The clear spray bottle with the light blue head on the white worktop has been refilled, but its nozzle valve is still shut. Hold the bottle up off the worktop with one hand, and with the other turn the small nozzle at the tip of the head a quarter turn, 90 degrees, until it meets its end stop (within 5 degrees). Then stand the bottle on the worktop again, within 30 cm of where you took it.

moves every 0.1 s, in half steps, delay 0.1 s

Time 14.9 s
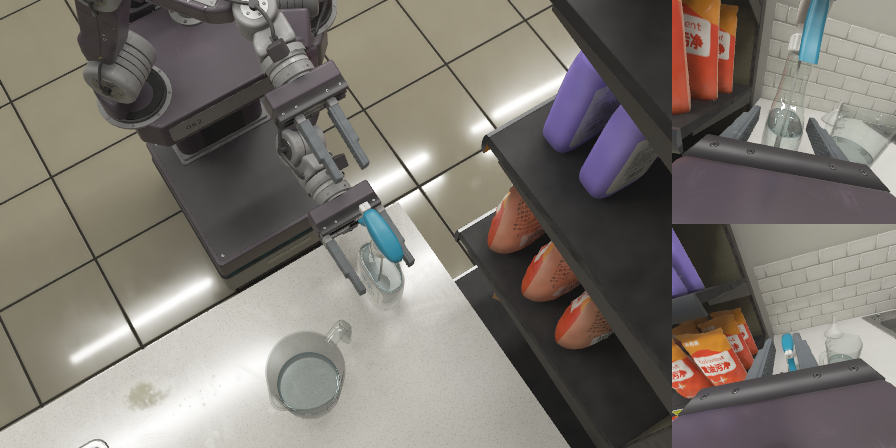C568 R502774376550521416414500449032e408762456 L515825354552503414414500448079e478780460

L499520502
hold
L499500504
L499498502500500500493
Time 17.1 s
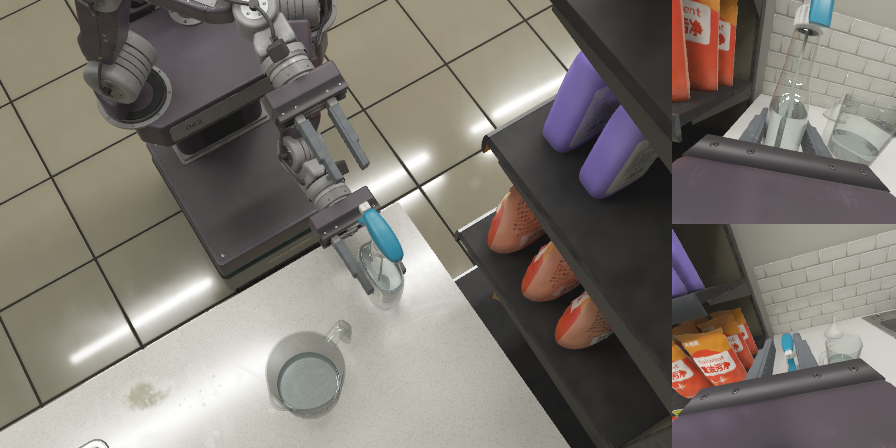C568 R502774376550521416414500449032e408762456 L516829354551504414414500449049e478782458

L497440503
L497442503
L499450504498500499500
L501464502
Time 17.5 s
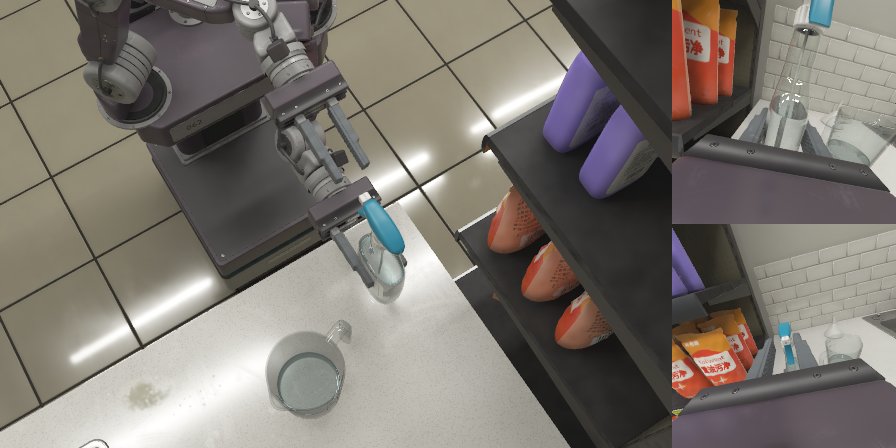C568 R502774376550521416414500448032e408762456 L515819354552504414414500448049e478777463

L501478502
L499488502498500499500
hold
hold
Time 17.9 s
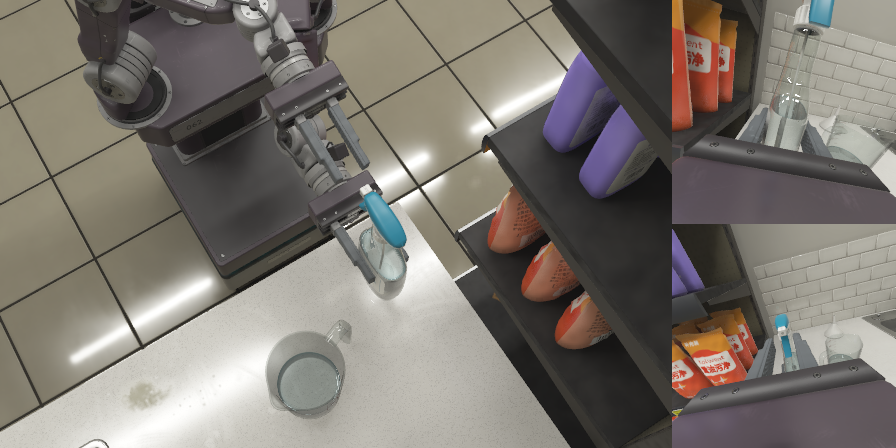C568 R502774376550521416414500449032e408762456 L516814354551504414414500448049e478776465

hold
hold
hold
L499494504
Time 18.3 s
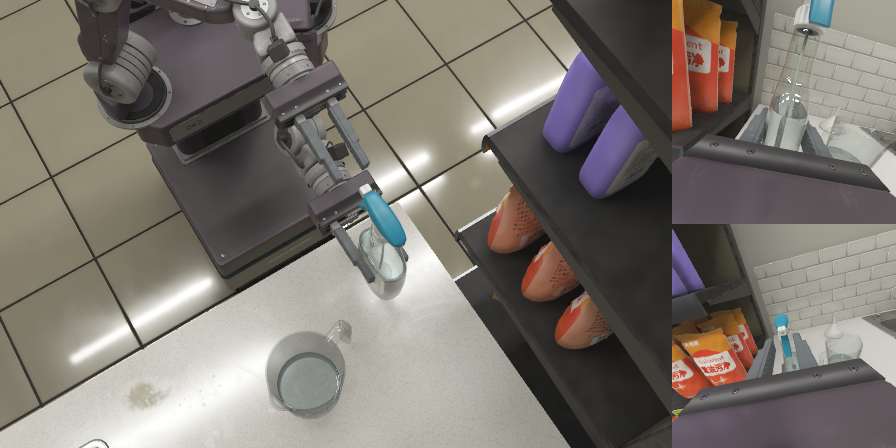C568 R502774376550521416414500449032e408762456 L516814354551503414414500449049e478776465

hold
hold
L497496503
hold
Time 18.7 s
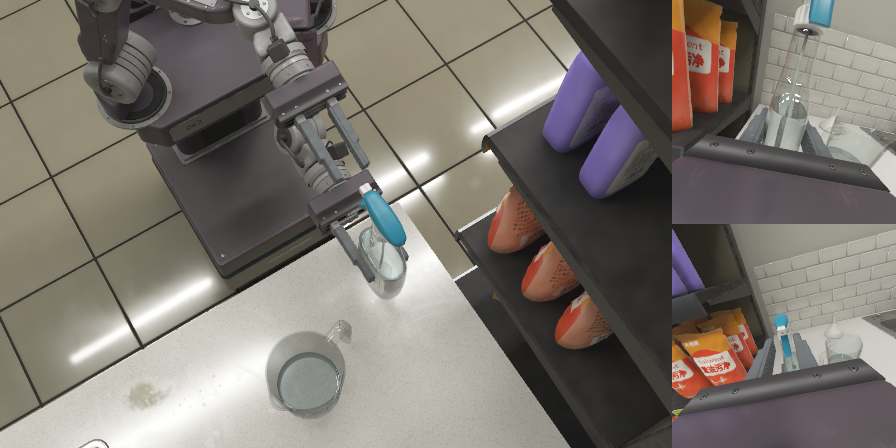C568 R502774376550521416414500449032e408762456 L516814354551503414414500449049e478776465

R498498501
R501498496497500497500
R505496491492500493500
R511494484486500492500
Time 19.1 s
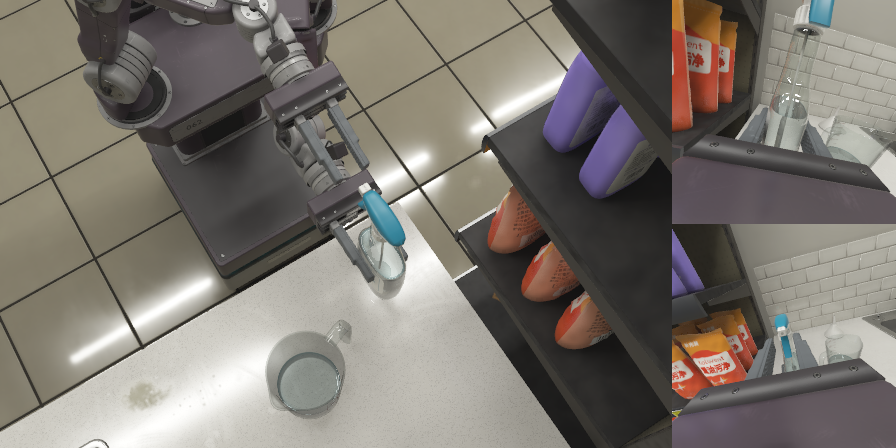C568 R502774376550520416414500449032e408762456 L515814354551503414414500449049e478776465

R514494479482500491500
R514494479482500491500
R513494483484500489500
R509496490490500493500
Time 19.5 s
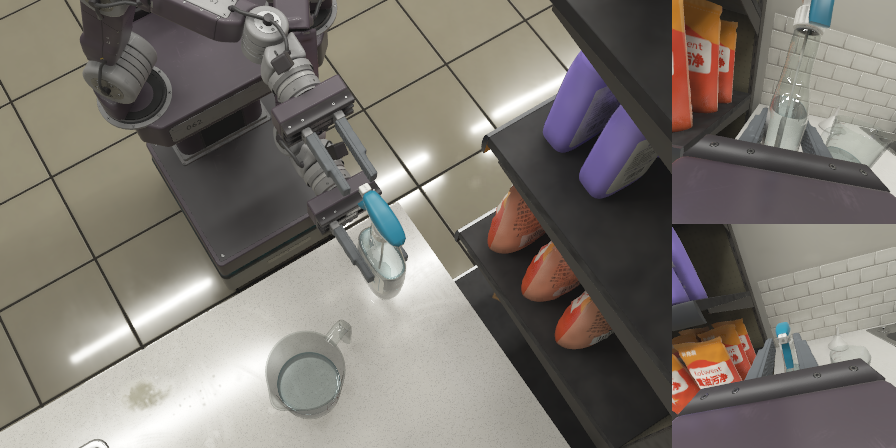C568 R505773371551507414414500449032e411763454 L515814354551503414414500449049e478776465

R505496497493500496500
hold
hold
hold
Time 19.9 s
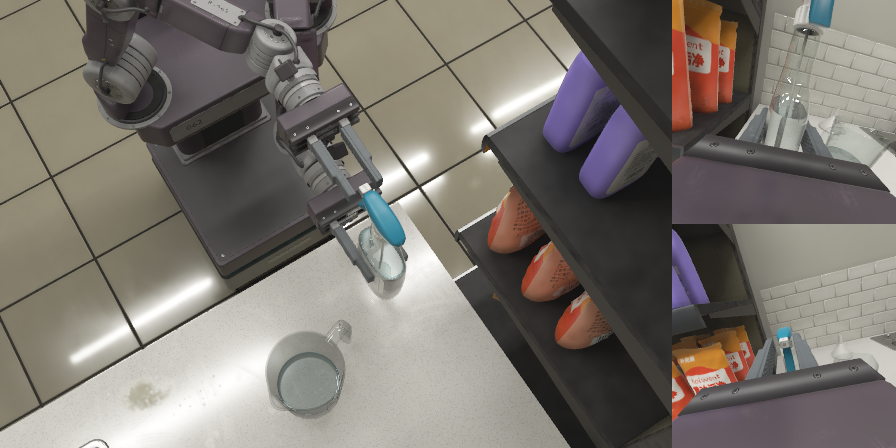C568 R507773369551500414414500449032e414763453 L515814354551503414414500449049e478776465

R498498501500498500493
hold
R499498504500500500493
R499498504500500500493
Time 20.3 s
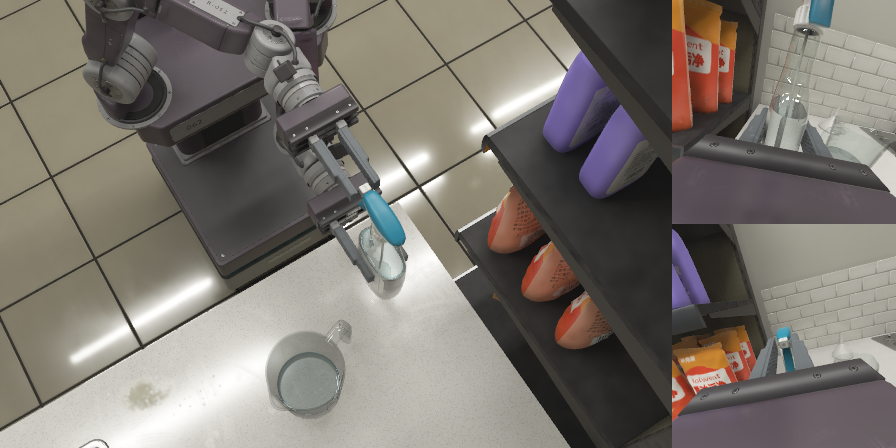C568 R507773369552500415415500448025e413763453 L515814354551503414414500449049e478776465

R499498504498500499493
R499498502498500499493
R499498502500500500494
hold
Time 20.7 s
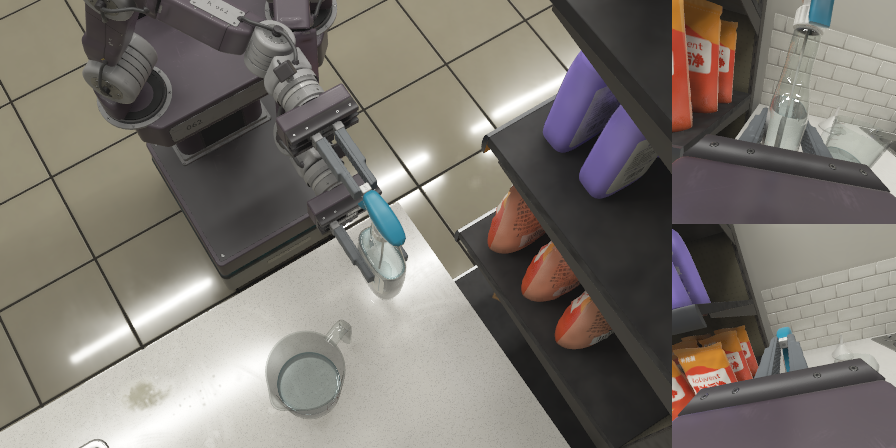C568 R507773369552500414414500448014e413763453 L515814354551503414414500449049e478776465

R497496503500500500494
hold
hold
R499498502
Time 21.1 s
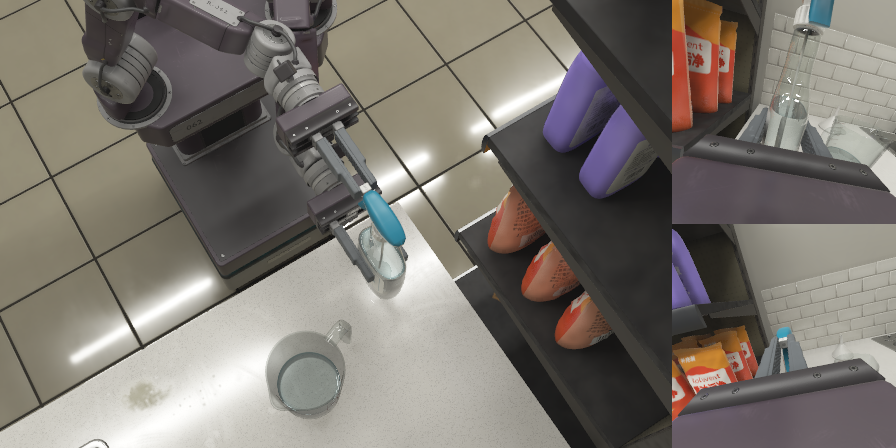C568 R507773369552500414414500448014e413763453 L515814354551503414414500448049e478776465

hold
R499498504498500501500
R499498504489500516500
R497498503479500536500
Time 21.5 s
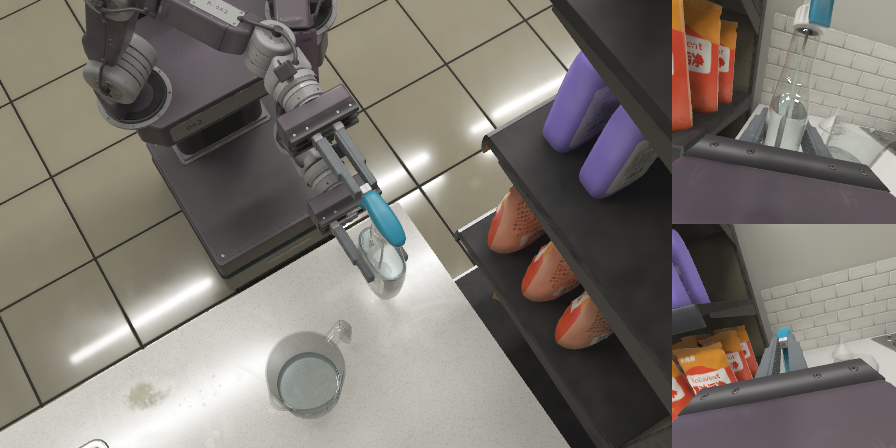C568 R507773369552500414414499448014e413763453 L515814354551503414414500449049e478776465

R498498501467500557500
R499498502456500573500
R499496502452500580500
R499498504449500581500
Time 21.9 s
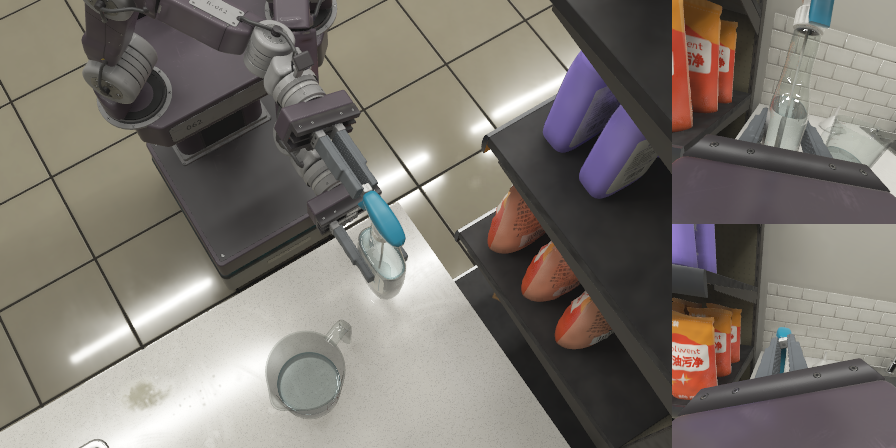C568 R507773369552500415423456453014e413763453 L515814354552504414414500448049e478776465

R499498504449500581500
R499498504452500580500
R499496502456500573500
R499496502461500563500
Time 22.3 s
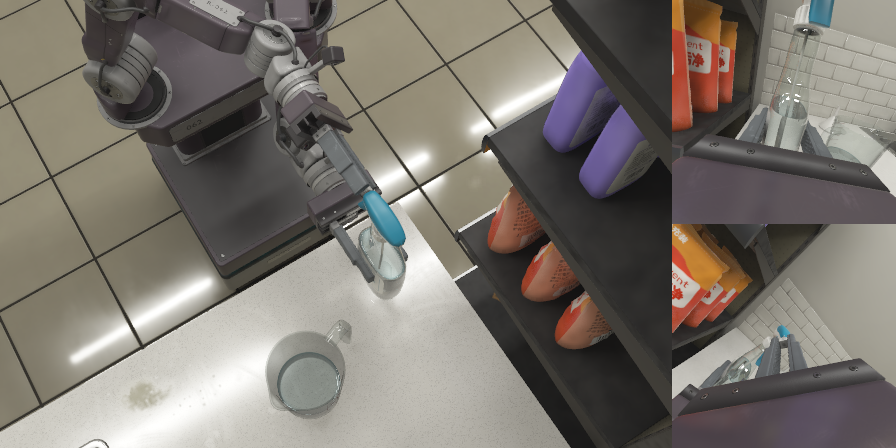C568 R507773369552500414466408479014e413763453 L515814354552503414414500448049e478776465

R499498504470500545500
R499498504481500528500
hold
R499496502497500503500
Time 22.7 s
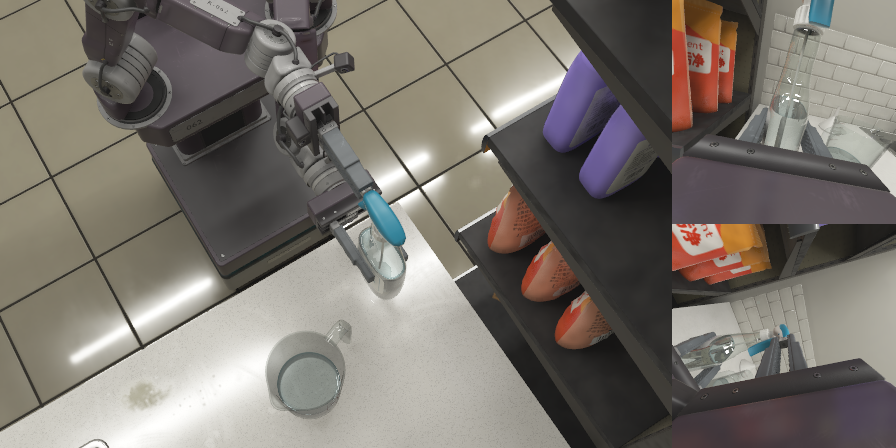C568 R507773369552500414501400500014e414763453 L515814354552503414414500448049e478776465

hold
hold
hold
hold
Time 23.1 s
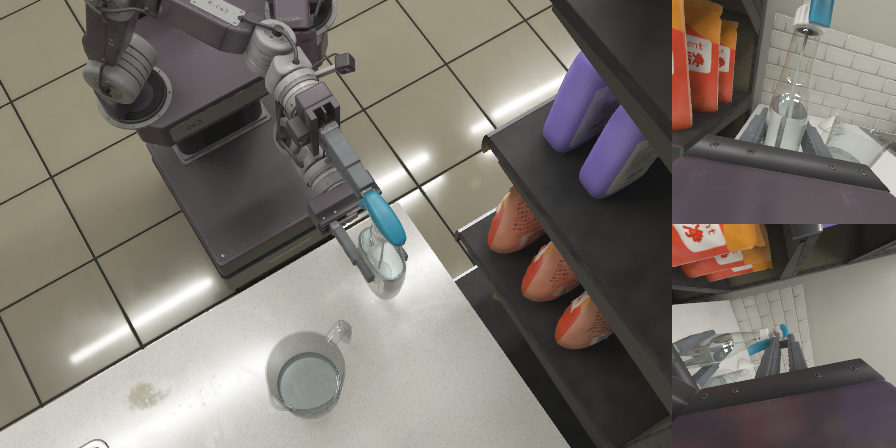C568 R507773369552500414502400501014e414763453 L515814354552503414414499448049e478776465

R497496503
R496496505
hold
R497496503
hold
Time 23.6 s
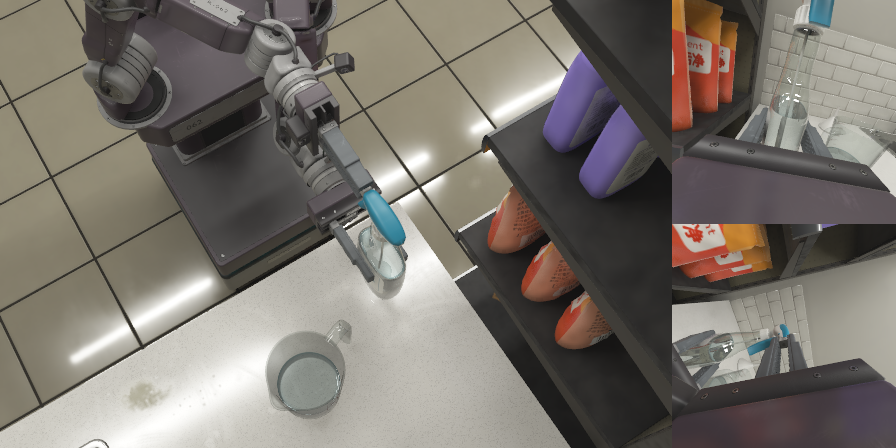C568 R507773369552500414502400501014e413763453 L515814354552503414414499448049e478776465

hold
R497496503499500502510
hold
hold
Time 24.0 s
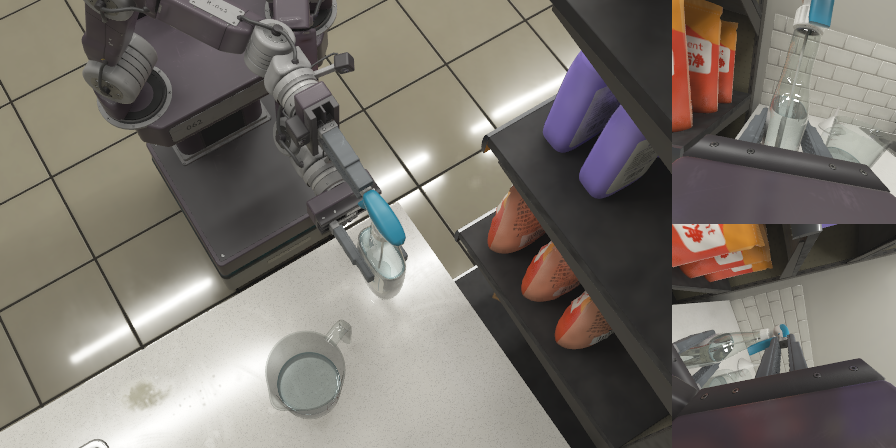C568 R507773369552500414502400501014e413763453 L515814354552503414414500448049e478776465

hold
R495500511
R486500527503500503500
R469498543507500504500
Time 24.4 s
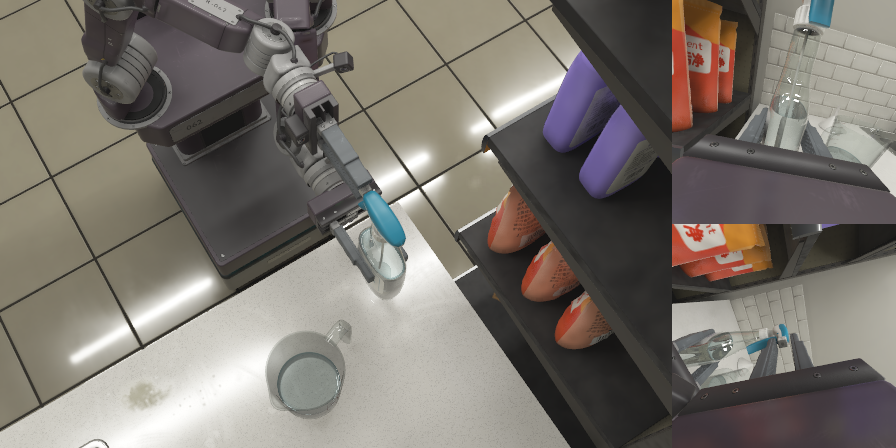C568 R506773370552500414502400501024e413763453 L515814354551503414414500449049e478776465

R451496552511500505500
R436494548514500508500 L499506504
R424490532514500508500 L498524501
R423488513513500506500 L498542501
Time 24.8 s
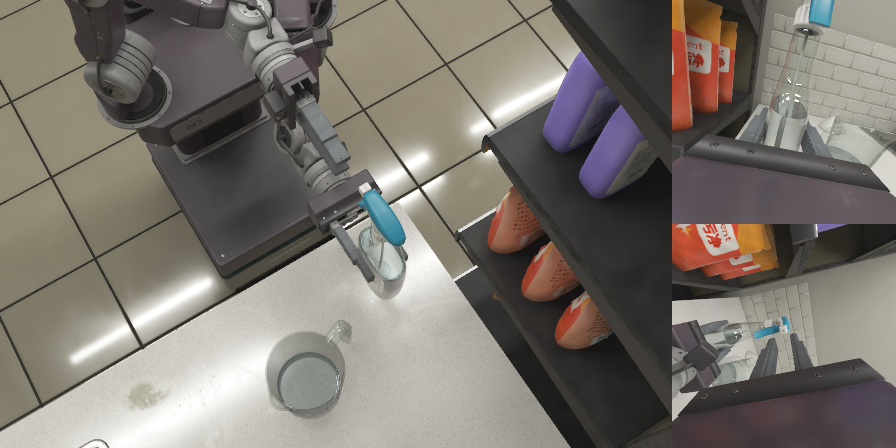C568 R497772379552509415507400494024e401761458 L515815354551503414414500449049e478776465

R430486498509500505500 L498556501
R445488494505500504500 L499552502
R464490496504502501500 L499538502
R479492500502502501500 L501520504
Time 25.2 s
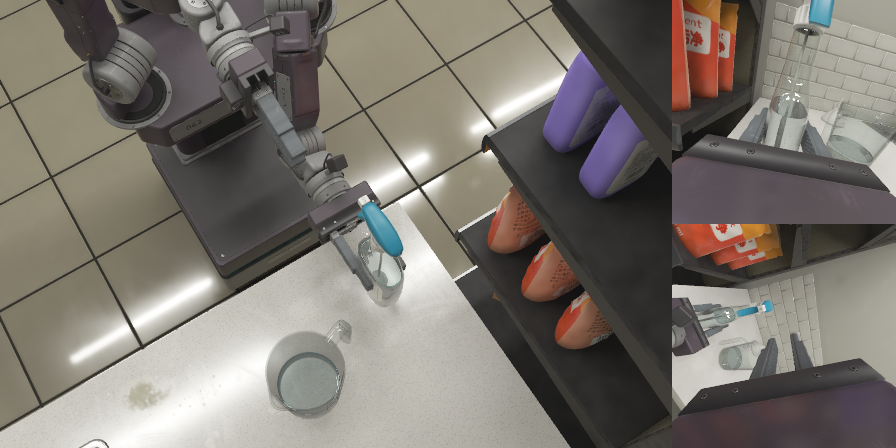C568 R482770380552516416510401487024e389761463 L515826354551503414414500449049e478781459

L501508504
R497498503 L499500504
L499498502
hold
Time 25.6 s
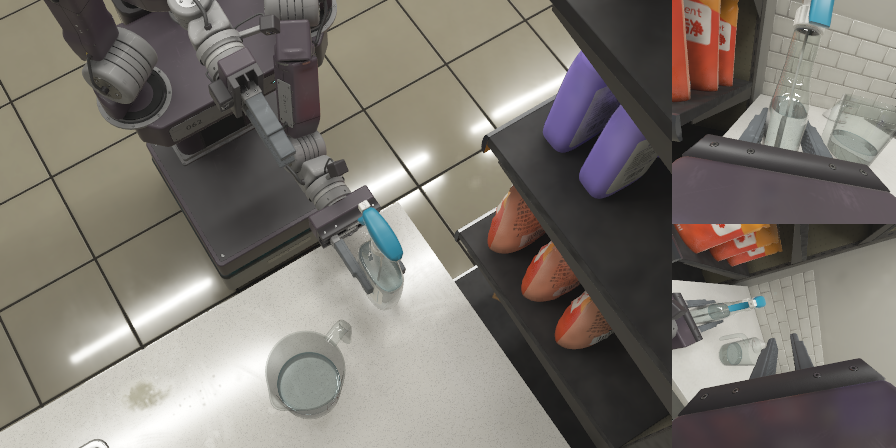C568 R480769380551517416510401486024e387762464 L515829354551503414414500448049e478782458

hold
L499498502500500500530
hold
hold
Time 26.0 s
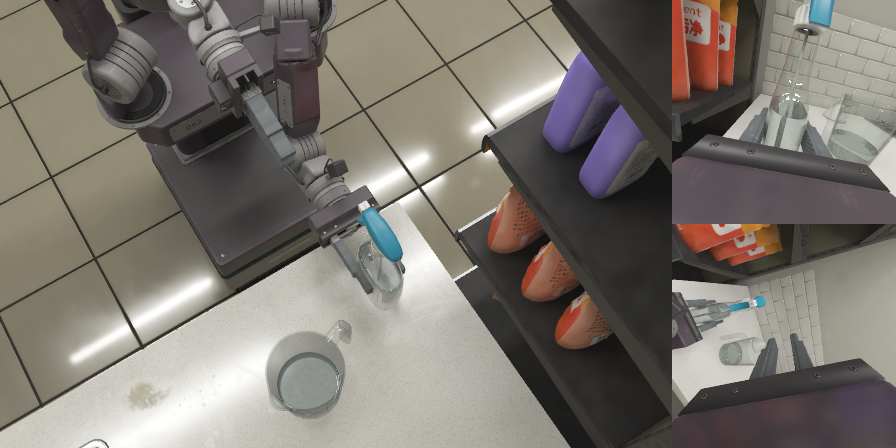C568 R480769380551517416510401486024e387762464 L515829354551504414414500449057e478782458

hold
L498500506
L491496518
L480492534501500502500
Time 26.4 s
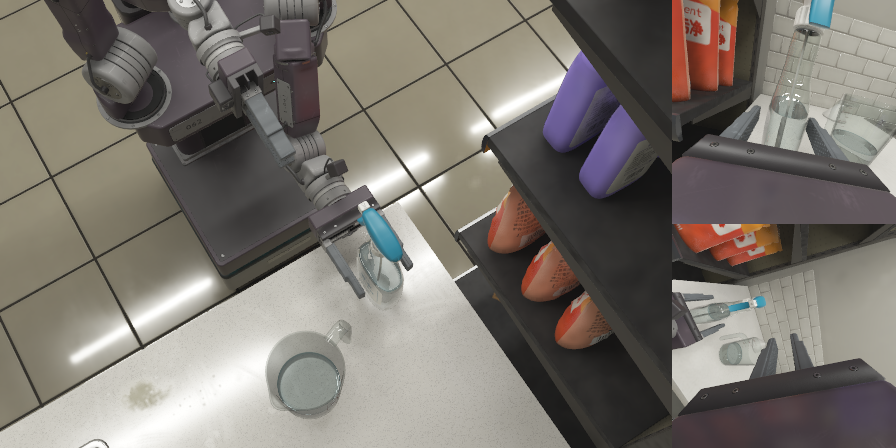C568 R480769380551517416510401486024e387762464 L515829354551504414414500449079e478782458

L468488553505500504500
L459484567507500504500
L455482574507500504500
L457484575507498504500
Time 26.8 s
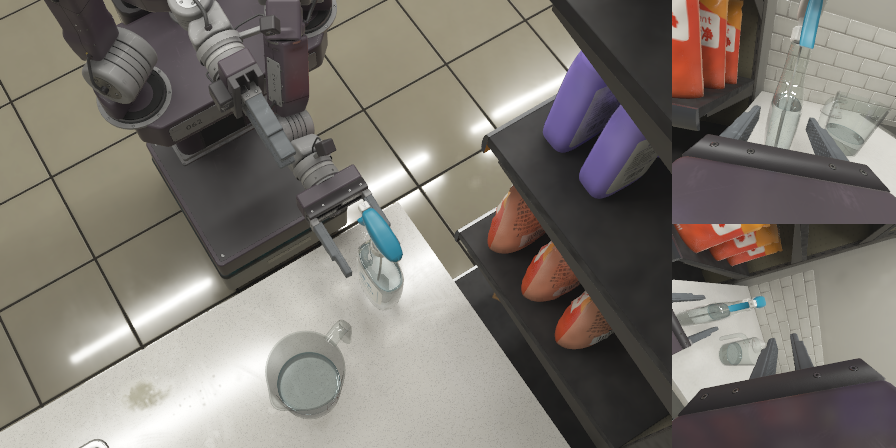C568 R480769380551517416510401486024e388762464 L509827365551507414414500449079e475775466

L461486568505498504500
L467488557505500504500
L476492541
L486494525504500501500
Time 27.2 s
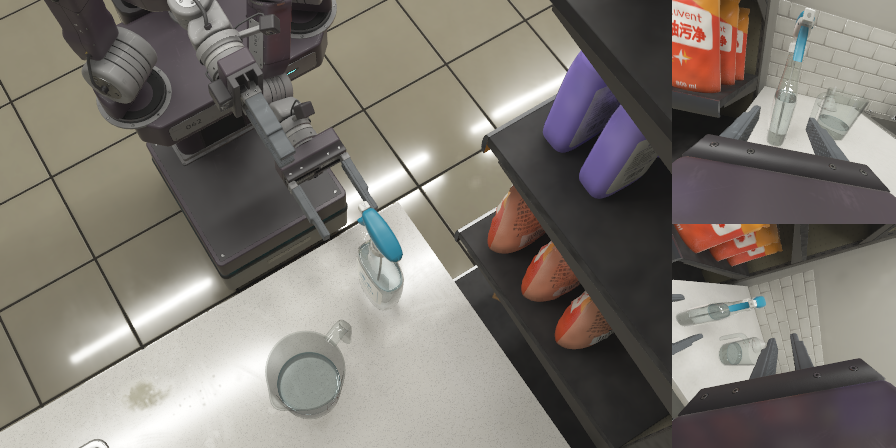C568 R480769380551517416510401486024e388762464 L500824379551512415414500449079e472768478

L495498511
L497500503
hold
hold
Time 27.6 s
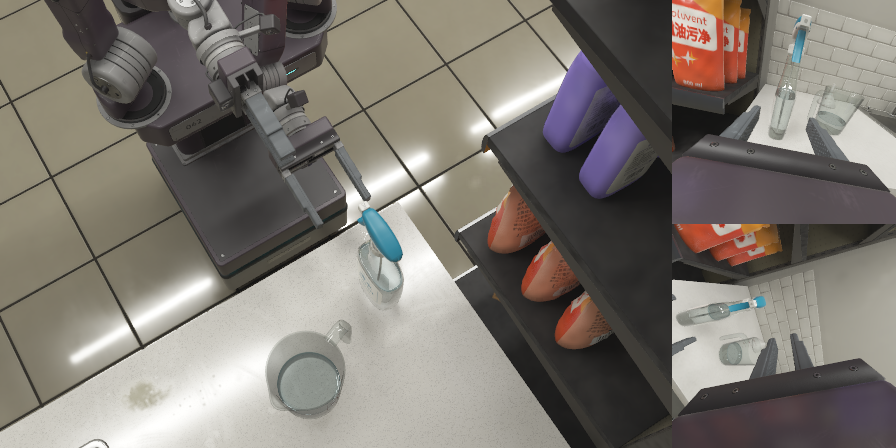C568 R480769380551517416510401486024e387762464 L498824382551514415414500449079e471767481

hold
L501498502
hold
hold
